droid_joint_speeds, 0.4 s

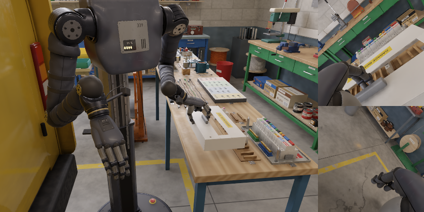R joints -7 14 -2 137 9 -91 11, 404 -232 242, 0 0 -100, 100 0 0, 96, tips 15 -12 123, 21 106 124, 4 106 125, -13 107 122, -28 104 102. L joints -40 19 -28 132 -56 -95 95, 216 283 143, 11 23 -97, -42 -87 -26, 53, tips 14 -13 124, 24 -81 126, 7 -82 125, -10 -41 58, -21 -40 52. Torso joints 934. Base. Camera 926 -439 664, -75 51 -41, 56 83 0

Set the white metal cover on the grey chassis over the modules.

[-0.01, 0.00, 0.01, 0.00, 0.01, 0.01, 0.00, 0.00, 0.000, 0.000, 0.000, 0.000, 0.000, 0.000, 0.000, 0.000, 0.000, 0.000, 0.000, 0.000, 0.000, 0.000, 0.000, 0.15, 0.32, 0.60, 0.10, 0.69, 0.11, -0.27, 0.60, 0.000, 0.011, 0.005, 0.001, -0.007, 0.002, -0.002, -0.005, 0.003, 0.000, -0.003, -0.002, -0.001, -0.002, -0.002, 0.001, 0.000, 0.000, 0.000]
